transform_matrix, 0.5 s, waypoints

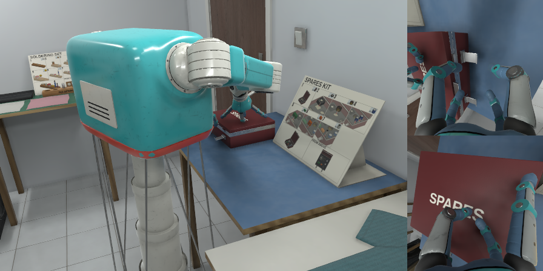R 545 104 97, 40 28 -87, -69 -53 -49, 13, tips 0 -16 123, 92 0 112, 0 10 120, -93 0 112. L 394 171 88, 43 -16 -89, -83 -45 -32, 64, tips 0 39 123, 39 0 123, 0 -39 123, -39 0 123. Base. Camera -512 -917 620, 58 72 -37, 75 -65 -7
right matrix: 0.601 -0.691 0.401 0.545 -0.799 -0.532 0.280 0.104 0.020 -0.489 -0.872 0.097; gripper: 0.013; thumb: 0.000 -0.016 0.123; index: 0.092 0.000 0.112; middle: 0.000 0.010 0.120; ring: -0.093 0.000 0.112
left matrix: 0.346 -0.834 0.430 0.394 -0.879 -0.448 -0.160 0.171 0.326 -0.322 -0.889 0.088; gripper: 0.064; thumb: 0.000 0.039 0.123; index: 0.039 0.000 0.123; middle: 0.000 -0.039 0.123; ring: -0.039 0.000 0.123
base: 0.000 0.000 0.000

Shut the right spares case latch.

right matrix: 0.599 -0.694 0.399 0.545 -0.800 -0.531 0.278 0.104 0.019 -0.486 -0.874 0.089; gripper: 0.049; thumb: 0.000 -0.017 0.123; index: 0.096 0.000 0.108; middle: 0.000 0.046 0.129; ring: -0.096 0.000 0.108
left matrix: 0.347 -0.834 0.429 0.395 -0.879 -0.448 -0.161 0.171 0.326 -0.321 -0.889 0.088; gripper: 0.000; thumb: 0.000 -0.019 0.114; index: 0.019 0.000 0.130; middle: 0.000 -0.019 0.131; ring: -0.019 0.000 0.130
